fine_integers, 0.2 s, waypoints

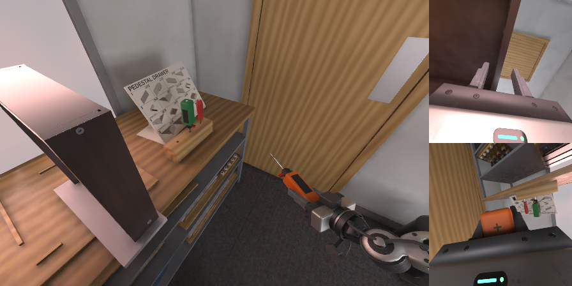R 377 -294 99, 89 23 -39, -25 97 0, 42. L 371 350 406, 78 -63 0, -3 -3 100, 49. Base. Camera 124 -9 539, 75 -8 -66, -10 -99 0
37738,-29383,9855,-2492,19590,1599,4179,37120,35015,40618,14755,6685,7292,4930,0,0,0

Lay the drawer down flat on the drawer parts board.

37729,-29391,9921,-2489,19564,1598,3186,40420,32288,40599,14795,6641,7237,4930,0,1,-2
